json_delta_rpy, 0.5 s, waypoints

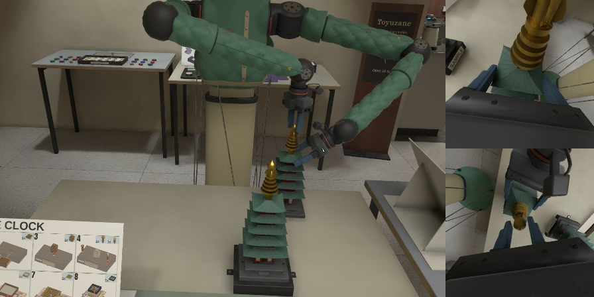R 534 238 365, 0 0 -100, 84 54 0, 33. L 535 257 236, -2 -82 -58, -100 3 -1, 92. Base. Camera 1816 -12 889, -90 -1 -44, -2 100 3

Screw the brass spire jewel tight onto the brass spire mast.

{"right": {"position": {"x": -0.1, "y": -0.3, "z": 0.3}, "rotation": {"roll": 0.1, "pitch": 0.3, "yaw": 59.0}}, "left": {"position": {"x": 0.1, "y": 0.7, "z": 0.1}, "rotation": {"roll": 0.9, "pitch": 0.2, "yaw": 0.6}, "grip": 0.80}, "base": {"forward": 0.0, "left": 0.1, "turn_left": 0.0}}
